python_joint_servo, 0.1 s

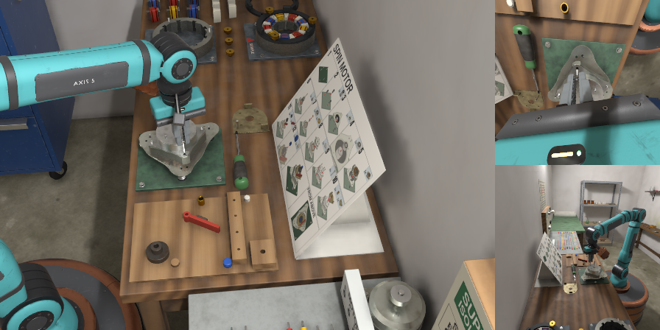R joints -7 -13 117 0 76 -78, 510 58 916, 0 0 -100, -100 8 0, 8. Camera 233 -841 1801, 30 62 -73, 89 -46 -1
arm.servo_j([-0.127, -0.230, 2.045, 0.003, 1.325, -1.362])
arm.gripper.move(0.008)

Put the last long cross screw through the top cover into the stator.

arm.servo_j([-0.125, -0.230, 2.051, 0.003, 1.319, -1.363])
arm.gripper.move(0.000)
